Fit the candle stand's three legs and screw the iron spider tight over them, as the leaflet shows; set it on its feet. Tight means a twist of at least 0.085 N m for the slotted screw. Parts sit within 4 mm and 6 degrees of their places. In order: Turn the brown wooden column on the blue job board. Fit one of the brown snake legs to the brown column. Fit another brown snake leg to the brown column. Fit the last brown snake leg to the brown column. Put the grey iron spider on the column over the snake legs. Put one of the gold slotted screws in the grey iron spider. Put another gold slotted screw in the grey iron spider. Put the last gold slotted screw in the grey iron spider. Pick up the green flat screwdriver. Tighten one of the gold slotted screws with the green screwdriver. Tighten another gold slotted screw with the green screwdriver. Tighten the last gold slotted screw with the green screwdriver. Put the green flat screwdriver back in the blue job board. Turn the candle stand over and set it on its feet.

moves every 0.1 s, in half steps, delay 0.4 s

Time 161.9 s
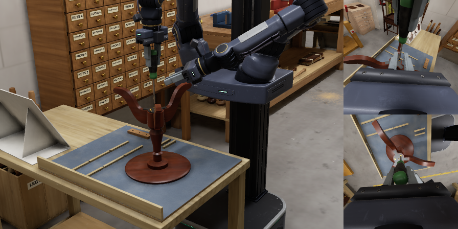C521 R480608646499600500571501570031e512536716 L491623643411542516517498599016e611560636

R500488502498474500500 L498490502
R498494502498452500500
R496498502500424500500 L496498500498500500500
R494498497500402500500 L496498498
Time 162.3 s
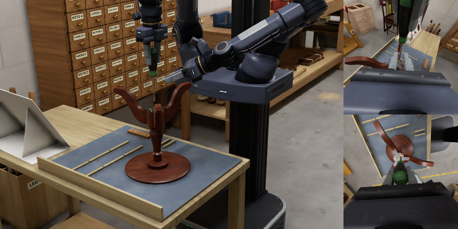C521 R480606646498600500570501572031e512536717 L491621643411542516517498599016e611558638

R494498497500392500500 L496498496498500498500
R494498497500392500500 L496498498
R494498497500390500500 L494498497498500498500
R494498496500390500500 L494498496
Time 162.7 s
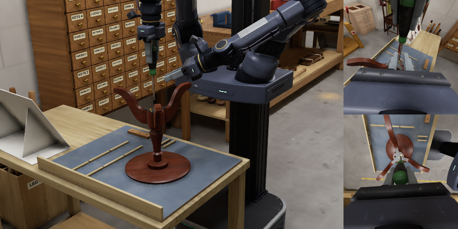C521 R479605645499600499542501591031e509535718 L490620643411542515517500599016e610557638

R494498496500390500500 L497498494500500498500
R495498494500388500500 L496498496
R495496494500392500500 L494498497500500498500
R497498494500392500500 L497500494
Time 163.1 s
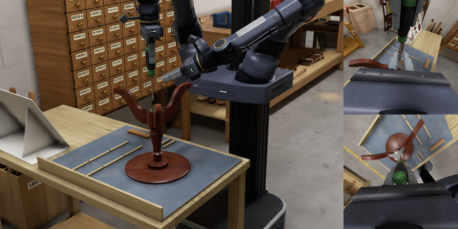C521 R478605644499600499464501593031e502535719 L489620642411543515517500599016e609555639

R497498494500390500500e479514488 L497498494502500500500
R497498492500388500500 L497500494
R497498492500388500500 L498500496502500500500
R499498492500390500500 L499500494502500500500
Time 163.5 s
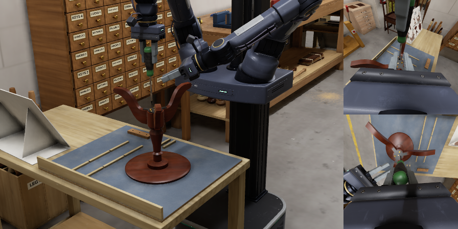C521 R477605642500600499407501538031e496537719 L488620640412545515517500599016e607553640

R499498494500388500500 L499498494
R501498494500390500500 L498500496502500502500
R501498494500390500500 L498500496
R501498494500392500500 L499500494
